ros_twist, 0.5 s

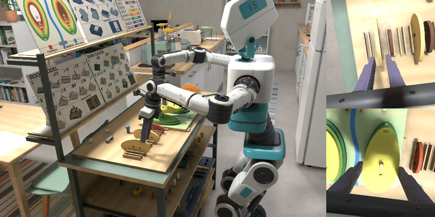R 505 70 977, 0 0 -100, 16 99 0, 88. L 464 417 966, 26 -2 -97, -6 -100 0, 26. Base. Camera 8 1482 1574, 30 -88 -38, -95 -31 -4

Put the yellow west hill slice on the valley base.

right_twist: {linear: {x: 0.000, y: 0.001, z: -0.089}, angular: {x: 0.00, y: 0.00, z: 0.00}}
right_gripper: {position: 0.078}
left_twist: {linear: {x: 0.014, y: -0.002, z: -0.051}, angular: {x: 0.00, y: 0.00, z: 0.00}}
left_gripper: {position: 0.026}
cmd_vel: {linear: {x: 0.000, y: 0.000}, angular: {z: 0.000}}
